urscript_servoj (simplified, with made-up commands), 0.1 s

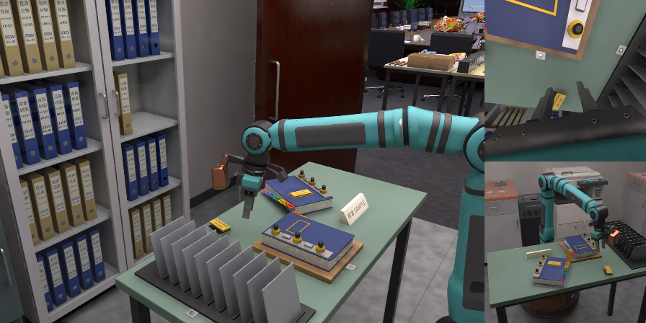R joints -31 0 101 4 72 -10, 586 326 101, 7 11 -99, -65 76 4, 44. Base. Camera -248 1011 695, 72 -58 -38, -62 -78 0
servoj([-0.5333, -0.0050, 1.7666, 0.0644, 1.2595, -0.1827])
rq_move(154)
set_base([0.000, 0.000, 0.0000])

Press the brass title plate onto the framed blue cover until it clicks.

servoj([-0.5304, 0.0651, 1.7087, 0.0329, 1.2814, 0.0325])
set_base([0.000, 0.000, -0.0001])
